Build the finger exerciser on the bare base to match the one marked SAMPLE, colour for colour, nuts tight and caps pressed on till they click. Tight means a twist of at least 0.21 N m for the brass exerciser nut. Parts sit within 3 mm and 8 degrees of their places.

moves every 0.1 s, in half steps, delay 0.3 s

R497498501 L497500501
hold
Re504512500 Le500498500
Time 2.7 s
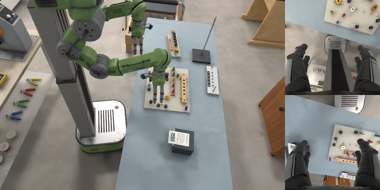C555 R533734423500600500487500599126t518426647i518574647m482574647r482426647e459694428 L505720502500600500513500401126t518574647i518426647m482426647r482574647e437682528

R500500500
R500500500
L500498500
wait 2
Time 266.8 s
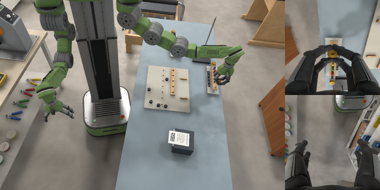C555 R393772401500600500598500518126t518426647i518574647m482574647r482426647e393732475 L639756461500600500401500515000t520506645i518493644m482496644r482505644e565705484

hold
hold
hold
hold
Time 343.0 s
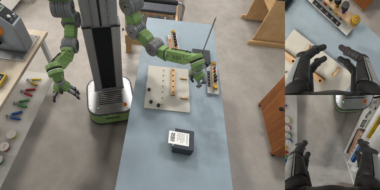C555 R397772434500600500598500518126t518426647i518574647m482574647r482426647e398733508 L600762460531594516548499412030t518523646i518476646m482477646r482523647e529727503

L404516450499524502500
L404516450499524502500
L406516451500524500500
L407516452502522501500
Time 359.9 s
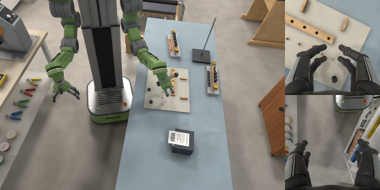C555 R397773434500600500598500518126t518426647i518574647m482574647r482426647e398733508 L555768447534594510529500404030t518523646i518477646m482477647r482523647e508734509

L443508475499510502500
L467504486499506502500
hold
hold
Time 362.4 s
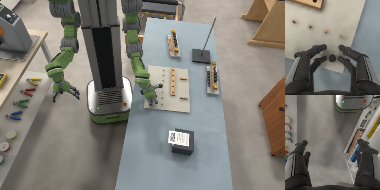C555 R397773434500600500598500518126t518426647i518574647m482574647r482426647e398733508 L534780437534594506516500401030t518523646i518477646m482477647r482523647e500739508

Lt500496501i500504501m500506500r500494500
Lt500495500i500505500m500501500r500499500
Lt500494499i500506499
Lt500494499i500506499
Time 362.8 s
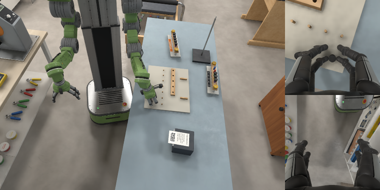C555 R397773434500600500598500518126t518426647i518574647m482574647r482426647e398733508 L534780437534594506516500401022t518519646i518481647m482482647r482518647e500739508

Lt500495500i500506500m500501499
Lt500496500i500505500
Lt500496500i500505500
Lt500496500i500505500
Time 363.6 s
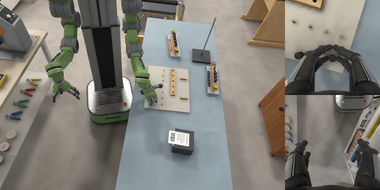C555 R397773434500600500598500518126t518426647i518574647m482574647r482426647e398733508 L534780437534594506516500401000t518507647i518493647m482482647r482518647e500739508

Lt500495498i500509496m500512496r500489496
Lt500499500i500502499m500505498r500495498
Lt500500499i500501500
Lt500500499i500501499
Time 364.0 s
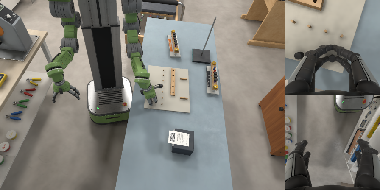C555 R397773434500600500598500518126t518426647i518574647m482574647r482426647e398733508 L534780437534594506516500401000t518506645i518495645m482484646r482516647e500739508

Lt500499499
hold
Li500502499
Li500503499
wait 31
L508472507
L520450514
L547454527500492500500
L571472540500484500500
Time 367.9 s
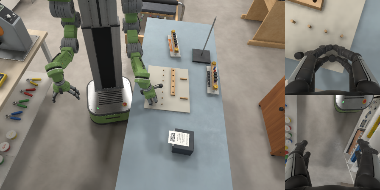C555 R397773434500600500598500518126t518426647i518574647m482574647r482426647e398733508 L534779437534594506516500401000t518507646i518494646m482483646r482517647e500739508

L585480548500482500500
L591484551501484498500
L592484552501484498500
L591484551500482500500
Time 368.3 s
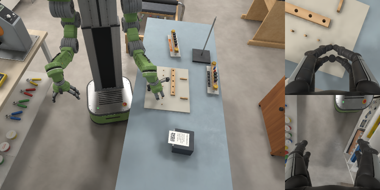C555 R397773434500600500598500518126t518426647i518574647m482574647r482426647e398733508 L546771443533594507523500403000t518507646i518494646m482483646r482517647e503735509

L591484551500482500500
L589484550501482498500
L591482551501484498500
L591482551501484498500
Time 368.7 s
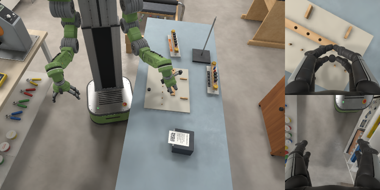C555 R397773434500600500598500518126t518426647i518574647m482574647r482426647e398733508 L566767454531594511535500406000t518507646i518494646m482483646r482517647e510734511

L591484551501482498500
L589484550501482498500
L591482551499484497500
L591482551499484497500
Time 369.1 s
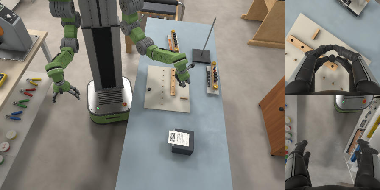C555 R397773434500600500598500518126t518426647i518574647m482574647r482426647e398733508 L586764465530594516547500412000t518507646i518494646m482483646r482517647e519731510

L589482550501484498500
L589482550501482498500
L591482551499482497500
L589482550499484497500
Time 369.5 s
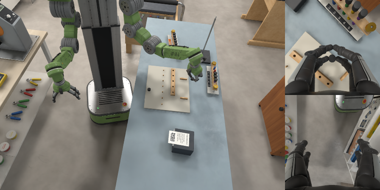C555 R397773434500600500598500518126t518426647i518574647m482574647r482426647e398733508 L608761477527594520559501419000t518507646i518494646m482483646r482517647e533726509

L589482550499484497500
L589482550499484497500
L587482549499484497500
L582484546499484497500
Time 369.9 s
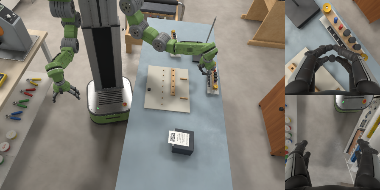C555 R397773434500600500598500518126t518426647i518574647m482574647r482426647e398733508 L628758488524594524569501428000t518507646i518494646m482483646r482517647e548719510

L559500533499488497500
L533516519
L510514506
L500502500
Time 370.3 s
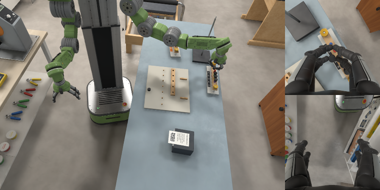C555 R397772434500600500598500518126t518426647i518574647m482574647r482426647e398733508 L644755497521594527577501436000t518507646i518494646m482483646r482517647e559710511

L497498498498500499500
L497498501
hold
hold
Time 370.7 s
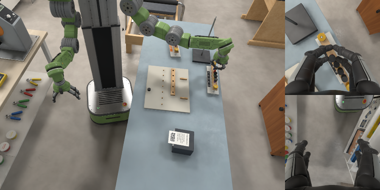C555 R397773434500600500598500518126t518426647i518574647m482574647r482426647e398733508 L647758498522594527577500436000t518507646i518494646m482483646r482517647e562708511

L497498501
hold
hold
hold
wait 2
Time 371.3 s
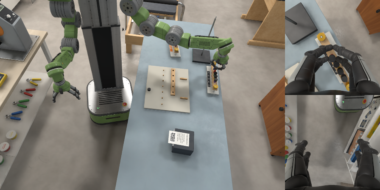C555 R397773434500600500598500518126t518426647i518574647m482574647r482426647e398733508 L647758498522594526577500437000t518507646i518494646m482483646r482517647e562708511

L496496502
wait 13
L497502501
L499506502
L499512502
L499518502
L497518501
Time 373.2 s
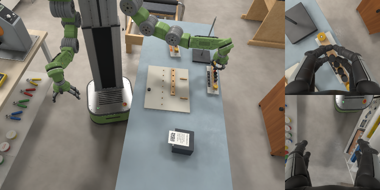C555 R397773434500600500598500518126t518426647i518574647m482574647r482426647e398733508 L647758498522594526577500437000t518507646i518494646m482483646r482517647e562709511

L497514501
L496508502
hold
Lt500498500
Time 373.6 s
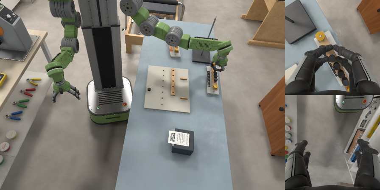C555 R397773434500600500598500518126t518426647i518574647m482574647r482426647e398733508 L647763498521594526577500437000t518507646i518494646m482483646r482517647e562710511

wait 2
Lt500498499
Lt500499499i500502499m500505499r500495499
Lt500504500i500496500m500502499r500498499
Lt500511501i500489501m500498500r500502500
Lt500513501i500486501m500496500r500504500
Lr500504500
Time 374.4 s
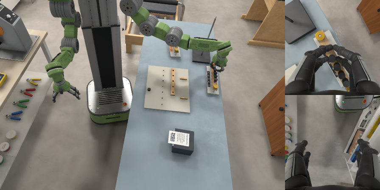C555 R397773434500600500598500518126t518426647i518574647m482574647r482426647e398733508 L647763498522594526577500437000t518507646i518494646m482483646r482517647e562711511

hold
Li500497500
hold
L497494501
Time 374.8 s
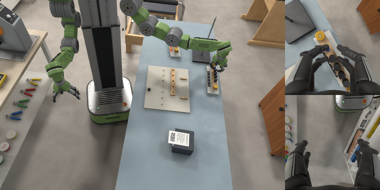C555 R397773434500600500598500518126t518426647i518574647m482574647r482426647e398733508 L647763498522594526577500437023t518520647i518481647m482479646r482520647e562711511

L497488501
L497480501t500499500i500501500
L496478502t500495498i500506498m500506498r500494498
L496482502t500498500i500501500m500501500r500499500
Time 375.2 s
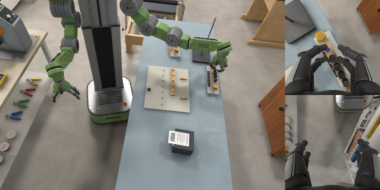C555 R397773434500600500598500518126t518426647i518574647m482574647r482426647e398733508 L647763498522594526577500437026t518521647i518479647m482479646r482521647e562711511

Lt500498500i500502500m500502500r500498500
Lt500494499i500508498m500508498r500492498
Lt499500500i500499500m500499500r500501500
Lt500496499i500505499m500505499r500495499
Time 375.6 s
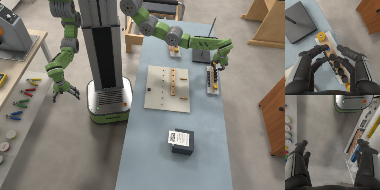C555 R397773434500600500598500518126t518426647i518574647m482574647r482426647e398733508 L647759498522594526577500437021t518518646i518482646m482481646r482519646e562709511

Lt500501501i500498502m500498502r500502502
Lt500497501i500502501m500502501r500498501
Lt500497501i500503501m500502501r500498501
Lt500495500i500505500m500504500r500496500
Lt500495500i500505500m500505500r500495500
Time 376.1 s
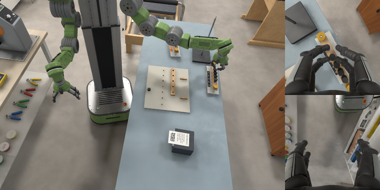C555 R397773434500600500598500518126t518426647i518574647m482574647r482426647e398733508 L647759498522594526577500437014t518515646i518485646m482484646r482516646e562709511

Lt500495500i500505500m500505500r500495500
Lt500495500i500505500m500505500r500495500
Lt500495500i500505500m500505500r500495500
Li500505500m500505500r500495500
